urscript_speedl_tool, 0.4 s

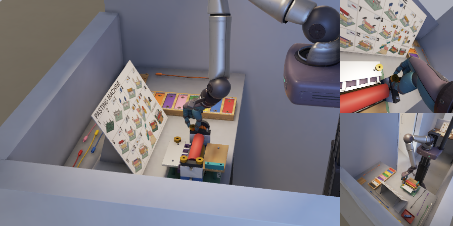R 56 1028 1497, 0 100 0, -65 0 76, 9, tips 11 29 124, 17 63 125, 7 44 63, -10 42 56, -22 41 51. Base. Camera 1156, -1 54 84, 100 3 0

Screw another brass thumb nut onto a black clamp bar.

speedl(in_tool([0.000, 0.001, -0.013, 0.00, 0.00, 0.00]), a=5)
rq_move(220)
set_thumb([-0.026, -0.071, 0.021])
set_index([-0.004, 0.061, 0.021])
set_middle([0.000, 0.000, 0.000])
set_ring([0.001, -0.001, -0.002])
set_little([0.000, 0.000, 0.000])
set_base([0.000, 0.000, 0.000])
